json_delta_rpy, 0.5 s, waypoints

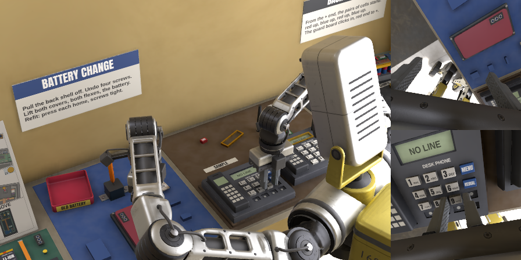R 312 -88 49, 0 0 -100, -35 -94 0, 25. L 410 280 186, 0 0 -100, 45 -89 0, 110. Base. Camera -405 1052 1235, 52 -61 -60, -77 -64 -1

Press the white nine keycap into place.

{"right": {"position": {"x": 0.0, "y": 0.2, "z": 11.3}, "rotation": {"roll": 0.1, "pitch": -0.1, "yaw": 0.0}}, "left": {"position": {"x": -0.2, "y": -0.1, "z": 0.0}}, "base": {"forward": -0.1, "left": 0.0, "turn_left": 0.0}}
